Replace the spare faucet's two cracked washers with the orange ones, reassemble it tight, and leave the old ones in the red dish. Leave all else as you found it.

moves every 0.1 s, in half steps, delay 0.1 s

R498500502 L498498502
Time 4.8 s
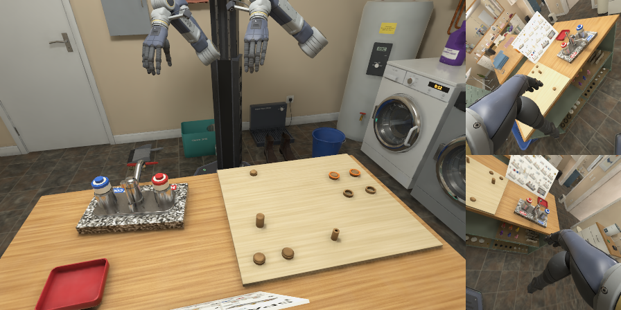C533 R429560493500600500480500402096t515488623i521606624m504606625r487607622l472604602e465562563 L511555473500600500520500598096t515512623i521394624m504394625r487393622l472396602e576547524

B503500504
B510500513
B519499526
B528499538
B536500549
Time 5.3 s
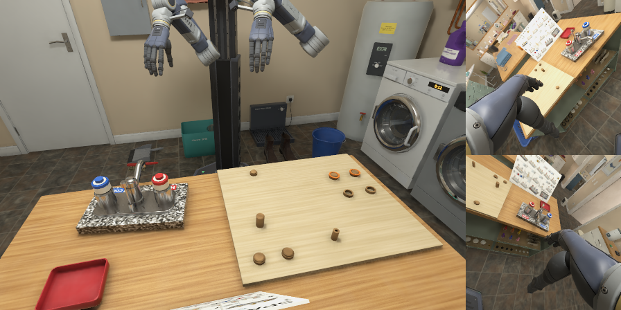C533 R435560483500600500487500401096t515488623i521606624m504606625r487607622l472604602e465562555 L517554469500600500513500599096t515512623i521394624m504394625r487393622l472396602e579547524

B544501559
B549501567
B553501572
B554501574
B555501575
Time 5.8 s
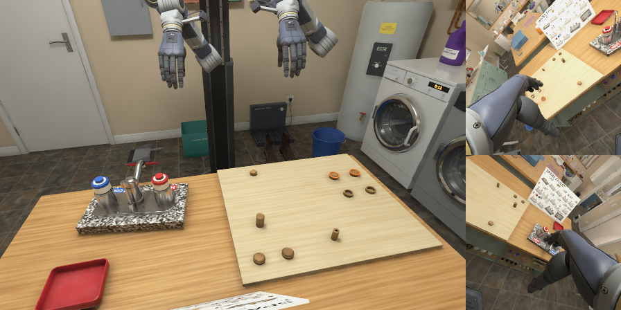C533 R459561448500600500512500401096t515488623i521606624m504606625r487607622l472604602e471562525 L543554455500600500488500599096t515512623i521394624m504394625r487393622l472396602e588547524

B554501573
B551501569
R499498504 B546501563
B540500555
B532500544
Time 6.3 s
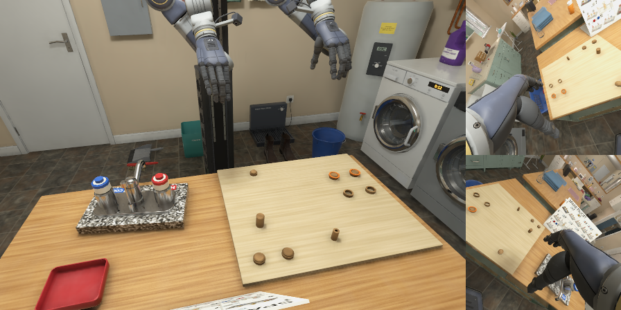C533 R492561420499600500537501407096t515488623i521606624m504606625r487607622l472604602e483562499 L571555448499600500464500593096t515512623i521394624m504394625r487393622l472396602e597547528

B523500532
B514500520
hold
hold
hold
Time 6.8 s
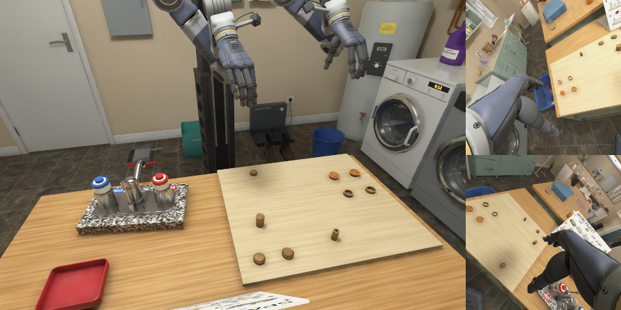C533 R501560416499600500543500410096t515488623i521606624m504606625r487607622l472604602e487562493 L578554449499600500457500591096t515512623i521394624m504394625r487393622l472396602e600547529

hold
hold
hold
hold
hold
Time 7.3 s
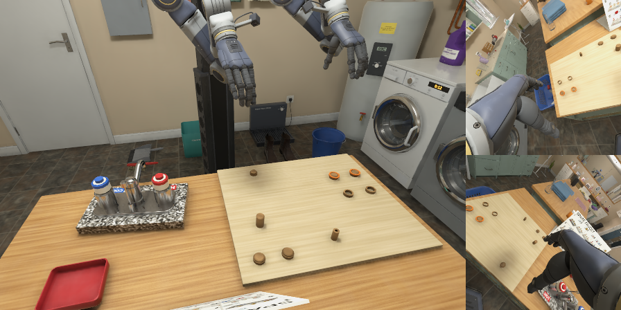C533 R501560415499600500543500410096t515488623i521606624m504606625r487607622l472604602e488562493 L578555448500600500458500591096t515512623i521394624m504394625r487393622l472396602e600547529

hold
hold
hold
R498508500e502506500 L498506500e500508500
R498520500e502520500 L498518500e500520500
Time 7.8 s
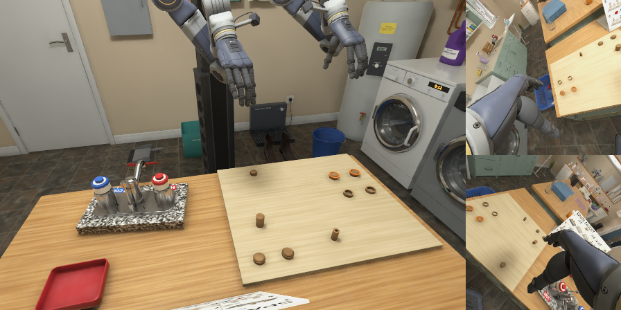C533 R501561416500600500543500410096t515488623i521606624m504606625r487607622l472604602e488562493 L578555448500600500458500591096t515512623i521394624m504394625r487393622l472396602e600547529

R498530500e502532498 L496532501e502532498
R496540501e498540498 L496542501e500540500
R496550501e490548502 L498550500e495548505
R498550500e491546504 L498548500e495548505
R498544502e496542501 L496542501e498542500
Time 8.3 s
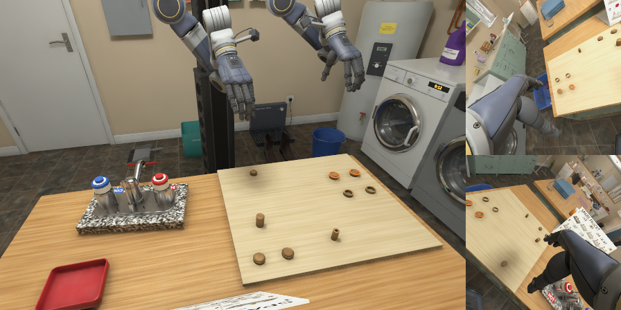C533 R501573415500600500543500410096t515488623i521606624m504606625r487607622l472604602e486573494 L578567448500600500458500591096t515512623i521394624m504394625r487393622l472396602e599559530

R497540503e500540500 L497538503e500540500
R496540501e502540500 L498538502e500540500
R496540501e502540500 L498540500e500542500
R498540500e502540498 L496540501e500542498
R498540500e502540498 L496538501e502540498
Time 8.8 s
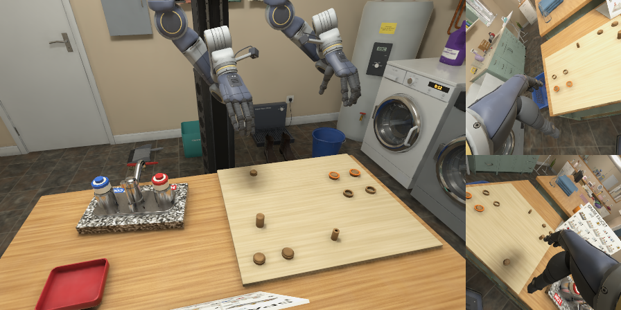C533 R501584416500600500543500410096t515488623i521606624m504606625r487607622l472604602e486585494 L578578449500600500457500591096t515512623i521394624m504394625r487393622l472396602e599570530

R496538501e502540498 L496536501e502538498
R496536501e504538499 L498536500e502538498
R497538503e502540500 L498538500e500540500
R498540502e502540500 L498538500e502540500
R498538500e504540499 L497538503e502540498
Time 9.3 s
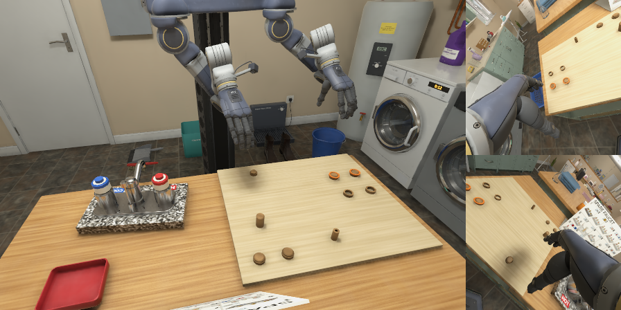C533 R501595416500600500543500410096t515488623i521606624m504606625r487607622l472604602e486596494 L578589448500600500458500591096t515512623i521394624m504394625r487393622l472396602e599581530

R498532500e511534495 L496532501e505536495
R496520501e513526495 L498520500e507526492
R498508500
hold
hold
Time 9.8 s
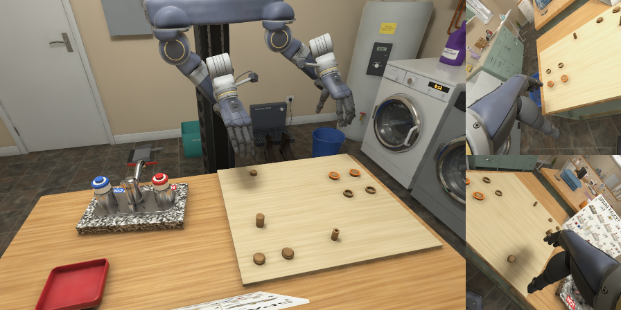C533 R501600416500600500543500410096t515488623i521606624m504606625r487607622l472604602e488601493 L578594448500600500457500590096t515512623i521394624m504394625r487393622l472396602e600586529

hold
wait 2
Rr500499500
Ri501500500m501500500r500480501l501492504 L496500501
Ri502500500m502500500r501448487l503463506
Ri502500500r502438457l507439486
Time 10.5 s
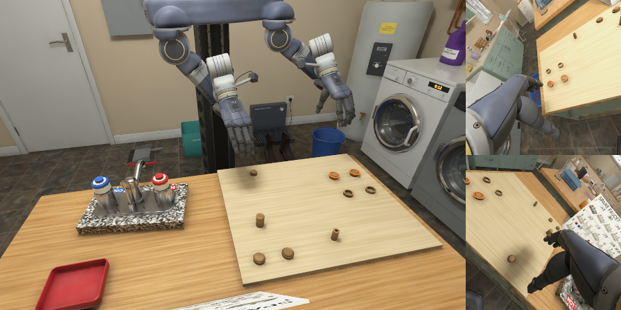C533 R501600416500600500543500410096t515488623i522605624m505606625r487592623l472598605e488601493 L578594448500600500457500591096t515512623i521394624m504394625r487393622l472396602e600586529

Rr502461448l506448460
Rr502488463l504476456
Rr501499488l500497472
Rr500500498l500500492
R494500499t500504501i500493501m500496500r500500497l500500496 L501498504
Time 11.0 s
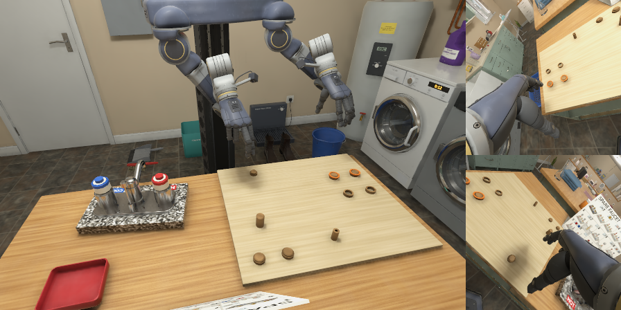C533 R501600416500600500543500410096t515488623i523606624m506606625r490540569l479539562e488601493 L578594448500600500458500591096t515512623i521394624m504394625r487393622l472396602e600586529

R476498495500502500500t500512501i500485501m500488500 L517498513500492500500
R454494488500504500500i501486500m500488500 L538500524500484500500
R429492477500506500500t500513500i501489500m500488500 L560500540500476500500
R411490469500510500500t500512500i500495500m500488500 L575498553500468500500e484506559
R400490467500512498500t500506500i500494500m500495500 L579498562500466500500e481506562
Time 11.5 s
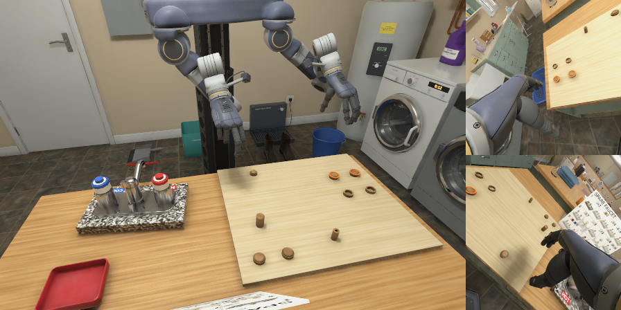C533 R490599412499600500539500408071t515503624i524588625m506591625r490540566l478539560e490601485 L589594455499600500445500584096t515512623i521394624m504394625r487393622l472396602e597588539

R400490467500512498500t500505500m500495500 L577498569500466498500e475508561
R400488467500514500500t500504500i500498500m500498500r500500499 L572498574500464498500e470508558
R400488467500516500500t500511500i499496500m500495499r500500498l501501498 L566498577502464500500
R400490467500516500500t500503500i500498500m500498500r500501500l500501500e498478408 L559500581502466500500
R400490467500516502500t500498500i500501500r500500501l500500501e489476406 L551500581502468500500
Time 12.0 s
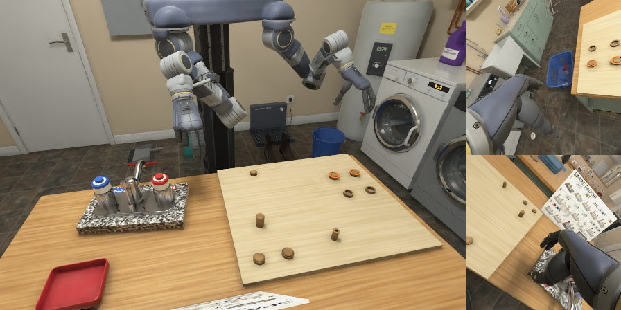C533 R463596402500600500527500404052t515515624i523582625m506583625r490540565l479539558e492595461 L609594474499600500421499561096t515512623i521394624m504394625r487393622l472396602e588591554

R400490467500518502500e477476407 L538498567500474498500
R400490467498518500500e468476411 L523498546500482498500
R400490467498516500500e459474415 L509498523
R400490467500516500500e452474421 L502498508502498500500
R400490467500516500500e447472428
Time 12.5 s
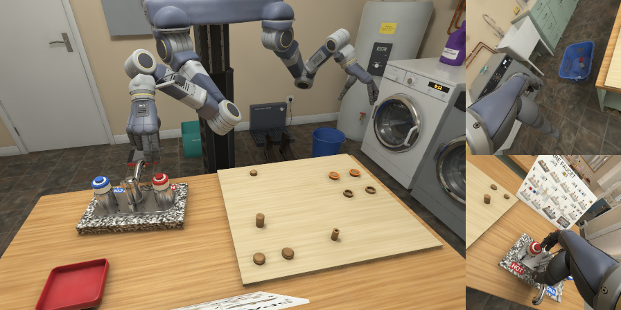C533 R436593393500600500512500401057t515511624i524583625m506583625r490540566l478539560e483588436 L617594487500600499412500547096t515512623i521394624m504394625r487393622l472396602e583592560

R400490467498516500500e442472435
R400490467498514500500e440472442
R403492468500512502500e437474448
R414502472500510502500e445480463
R432514478498506500500e458492479
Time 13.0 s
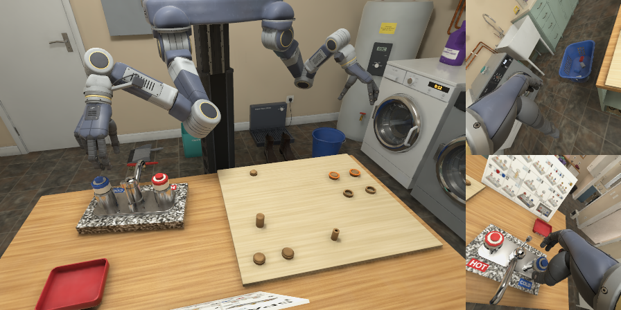C533 R410591384500600501499501400057t515511624i524583625m506583625r490540566l478539560e466581421 L617594487500600500411500546096t515512623i521394624m504394625r487393622l472396602e583592560

R461528488498504500500e481506498
R485534497
R498522500
hold
hold
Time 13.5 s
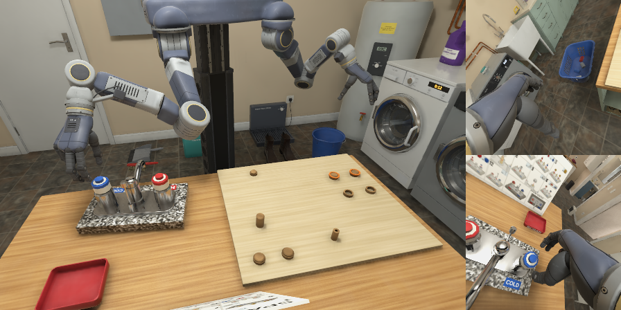C533 R402597381500600500496500400057t515511624i524583625m506583625r490540566l478539560e463582421 L617594487500600500411500546096t515512623i521394624m504394625r487393622l472396602e583592560

R500500502
hold
hold
hold
L498498502
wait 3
R506526499500498500500t500505500i500495500m501495500
R512552497498496500500
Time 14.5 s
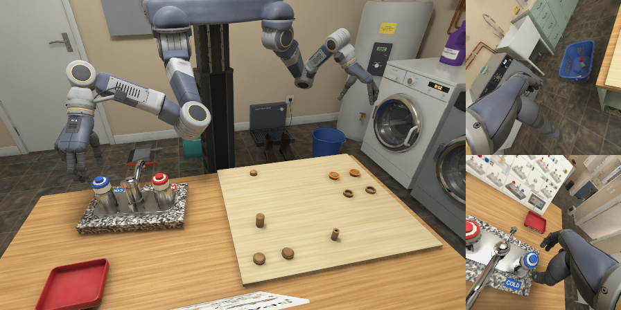C533 R403598381500600500496500400057t515511624i524583625m506583625r490540566l478539560e464584422 L617594487500600500411500546096t515512623i521394624m504394625r487393622l472396602e583592560

R508554498t500505500i500495500m500495500
R502542500t500504500i500495500m500495500
R500522500t500504500i500495500m500495500
Rt500504500i500495500m500495500
R500500502500500500500t500504500i500495500m500495500
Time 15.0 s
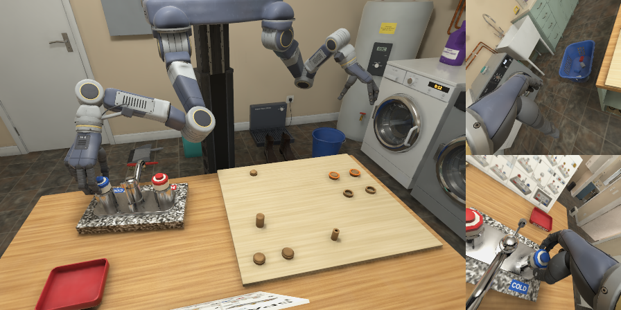C533 R404609380500600500498500400041t515518624i524574625m506574625r490540566l478539560e466589427 L617594487500600500411500546096t515512623i521394624m504394625r487393622l472396602e583592560

Rt500499500i500495500m500495500
Rt500507499i500497500m500497499r500500499l500500499
R498500502t502521495i499491498m500491496r500500497l501501498
Rt503534489i498485496m499485494l501500497
Rt504536488i498483495m499483494r500500497l501501497
Rt504536487i498481494m499482493r500500497
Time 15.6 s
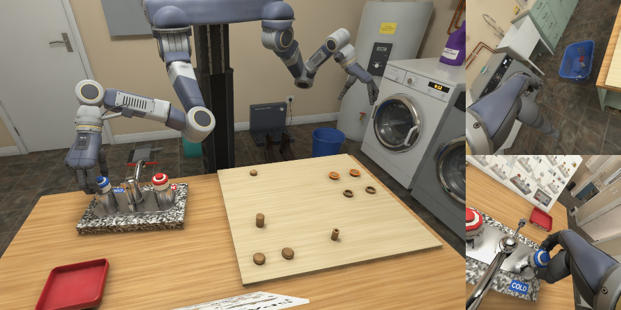C533 R404609380500600500498500400035t515521624i524572625m506571625r490540564l479539557e467589427 L617594487500600500411500546096t515512623i521394624m504394625r487393622l472396602e583592560

Rr500500497l500500498
Rr500500497l500500498
Ri498481495r500500497l500500498
R498498502
Rm500482494r500501498l500501498
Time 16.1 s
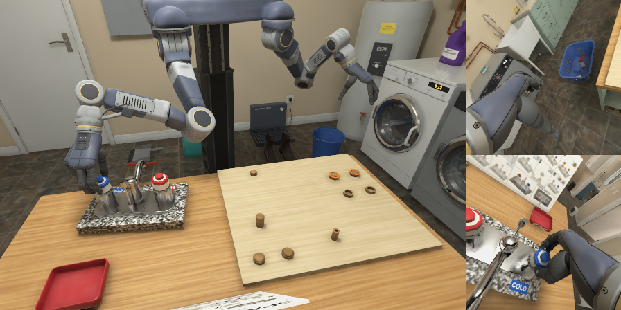C533 R404609380500600500498500400034t515522624i524572625m506571625r491540559l479540553e466589427 L617594487500600500411500546096t515512623i521394624m504394625r487393622l472396602e583592560

hold
hold
R498482502r499501499l500501499
R496466501e496478480
R487456499
R474464494t503535487r500501499l500500499
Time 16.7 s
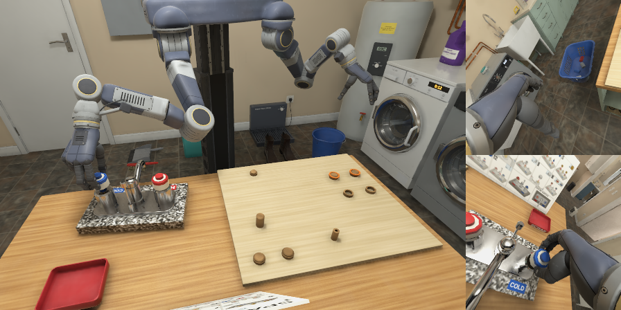C533 R403603380500600499498499400034t516522624i524572626m506571626r490541557l478542552e465585424 L617594487500600500411500546096t515512623i521394624m504394625r487393622l472396602e583592560

R447490483
R426516473
R420538473
R423552474e446496489
R438568479e459504499
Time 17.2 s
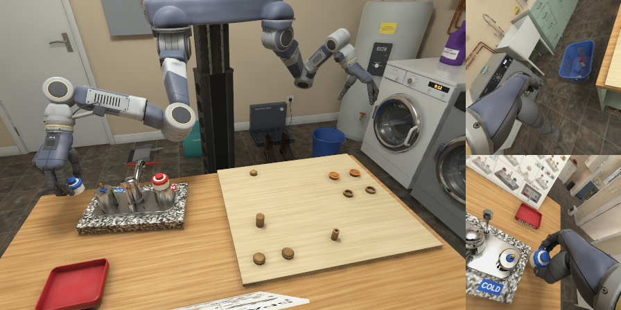C533 R385609374500600500498500400034t515522624i524572625m506571626r490542556l478542551e451582418 L617594487500600500411500547096t515512623i521394624m504394625r487393622l472396602e583592560

R456580485e471516508
R472586494
R487580497
R496560501
R500538502
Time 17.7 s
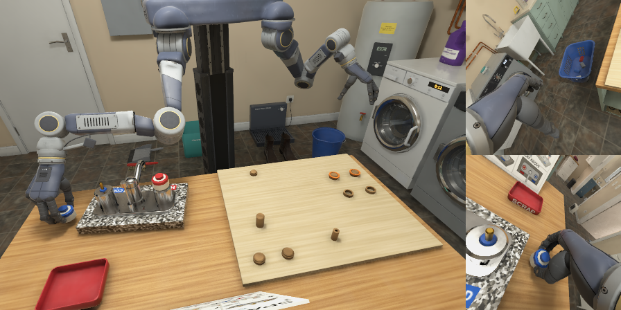C533 R378629371500600500498500400034t515522624i524572625m506571626r490542556l478542551e446588422 L617594487500600500411500547096t515512623i521394624m504394625r487393622l472396602e583592560

R500516502
R500504502
R500500502
hold
hold
hold
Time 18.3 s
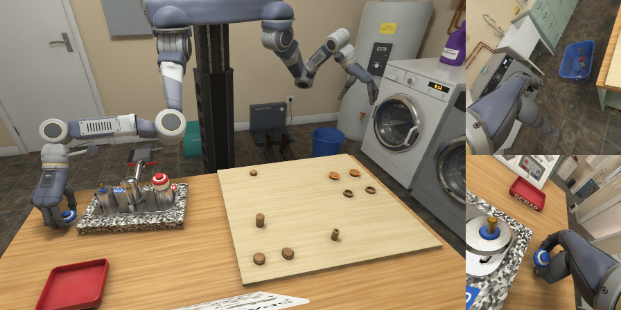C533 R379631371500600500498500400034t515522624i524572626m506571626r490542556l478542551e446589423 L617594487500600500411500546096t515512623i521394624m504394625r487393622l472396602e583592560

Rt501519496i499490498m500491497
Rt500499500i500499500m500499500
Rt500499500i500502500m500501500
Rt500498500i500503500m500503500
Rt500498500i500504500m500504500
R498496502t500493500i500507500m500508500r500499502l500499501
R498478502t500488500i500512500m500512500r500497503l501497503
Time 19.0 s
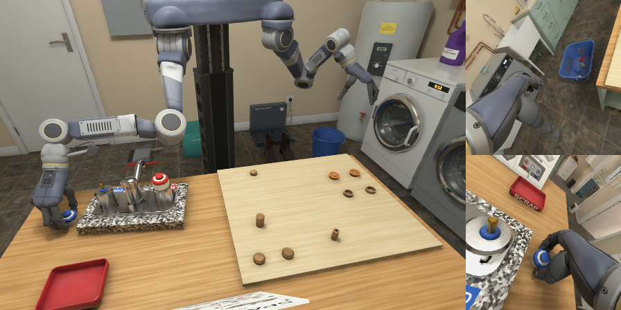C533 R379631371500600500498500400043t515518624i524576626m506575626r490542556l478542551e446589423 L617594487500600500411500546096t515512623i521394624m504394625r487393622l472396602e583592560

R502458502t500491500i500509500r500499506l501498505
R516444507r500500504e513482487
R532438513r500499503l500500502e526484490
R554442521i499500500r500500502l500500502e545496500
R574450529r500500502e560506511
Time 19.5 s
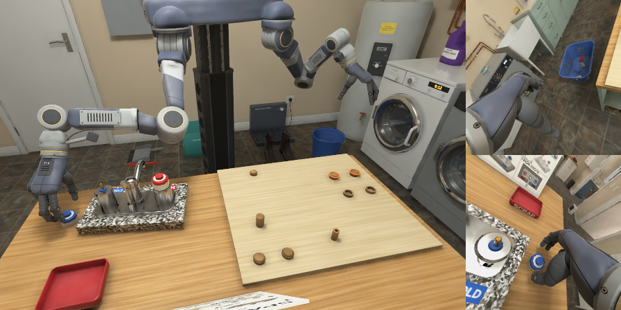C533 R383619373500600500498500400063t515507624i524586626m506586626r490540563l478539556e452586421 L617594487500600500411500546096t515512623i521394624m504394625r487393622l472396602e583592560

R583456531r500500502
R579460532r500500502l501500502
R561470525r500500502
R541480518l500500502
R518490508l500500501
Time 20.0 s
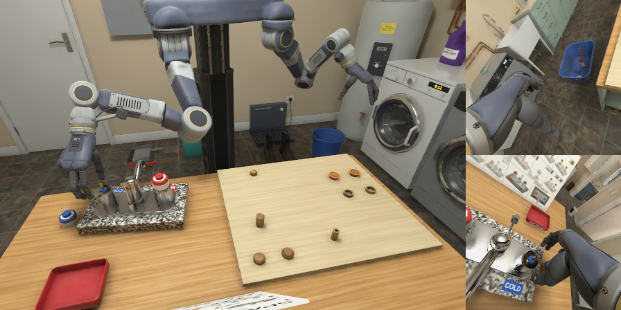C533 R403608380499600499498499400064t515507624i523586626m506586626r490540566l479539559e466589427 L617594487500600500411500546096t515512623i521394624m504394625r487393622l472396602e583592560

hold
R498500500
hold
R498504502t500504500i500497500m500496500
R498520502t500505500i500496500m500495500
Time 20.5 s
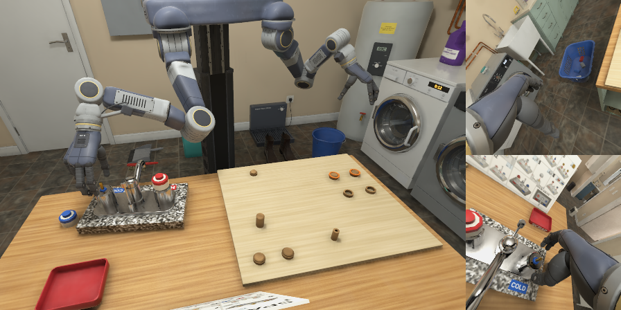C533 R404607380500600500498500400063t515507624i523586626m506586626r490540566l479539560e466589427 L617594487500600500411500546096t515512623i521394624m504394625r487393622l472396602e583592560

R500538502t500505500m500495500
R500540500t500504500i500496500m500494500e510512516
R498534500t500504500i500496500m500494500
R498518502t500504500i500495500m500494500
R500506502t500504500i500495500m500494500
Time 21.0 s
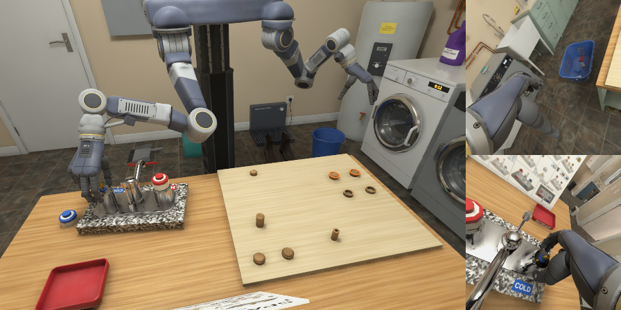C533 R404616380500600500498500400048t515514624i523579626m506576626r490540566l479539560e468592430 L617594487500600500411500546096t515512623i521394624m504394625r487393622l472396602e583592560

R500500502t500504500i500494500m500499500
Rt500499500i500494500m500500499
Rt500502500i500498500m500497499
R498496502t501509499i500496499m500493498r500501498l500500499
R498480502t501516497i499493498m500490497r500500497l501500497
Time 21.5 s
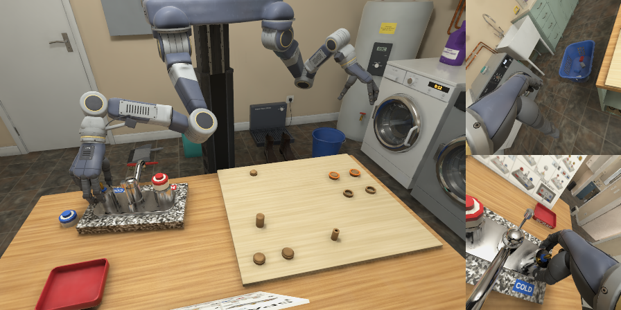C533 R404616380500600500498500400045t515515625i524575626m506575625r490540566l479539559e468592430 L617594487500600500411500546096t515512623i521394624m504394625r487393622l472396602e583592560

R498458502t501518497i499492498m500490497r500500497
R498428502t501518497i499491499m500489498r500500497l501501497
R498408500r500500497e486454456
R493416489r500500497l500500498
R486440474m500490497r500500497l500500498
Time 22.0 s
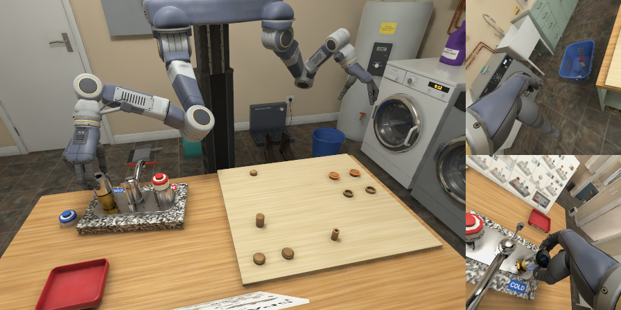C533 R404600380500600500498500400042t515517624i524574626m506574626r490540561l479540555e465583422 L617594487500600500411500546096t515512623i521394624m504394625r487393622l472396602e583592560

R473484451
R460522429t501513498i499494499m500492498r500501497l500501498
R456548422l500501498
R458560421t501516497i499493498m500491497
R461568425t501518497i499492498r499501499l500501499e465494491
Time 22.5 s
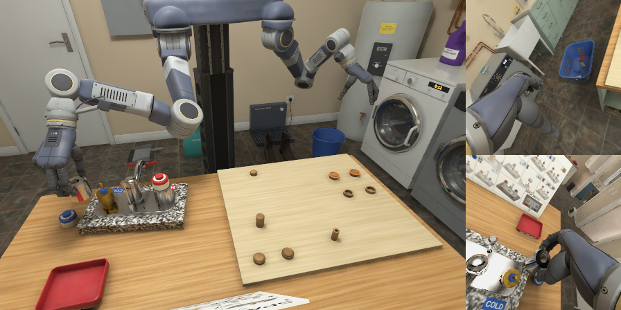C533 R395602364500600501498501400042t515516624i524574626m506574626r490541557l479541552e455579417 L617594487500600500411500547096t515512623i521394624m504394625r487393622l472396602e583592560

R464572428m500490497l500501499
R471578445r500501499
R480582464r500502499
R490566482498502500500
R497544495
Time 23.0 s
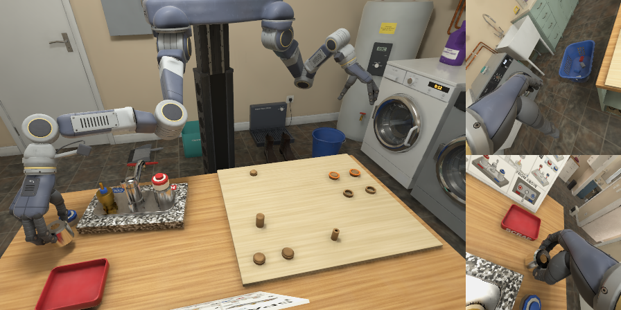C533 R388623349500600501498501400042t515516624i524573625m506573626r490543556l478542551e447580417 L617594487500600500411500546096t515512623i521394624m504394625r487393622l472396602e583592560

R500522502
hold
R500500502
hold
hold
hold
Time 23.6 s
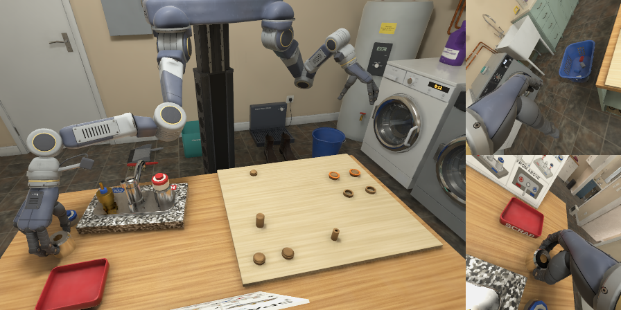C533 R388627348500600500498500400042t515516624i524574625m506573626r490543556l478542551e447582418 L617594487500600500411500546096t515512623i521394624m504394625r487393622l472396602e583592560

Rt500509499i500496500m500495499
R500500502500498500500t501500500i500500501m500499500
Rt500499500i500502500m500501500
R500500502500500500500t500498500i500503500m500503500
Rt500497500i500504499m500504500
R498496500t500493500i500508500m500510500r500499502l500499501
R498478500t500487500i500514500m500515500r500496503l501497503
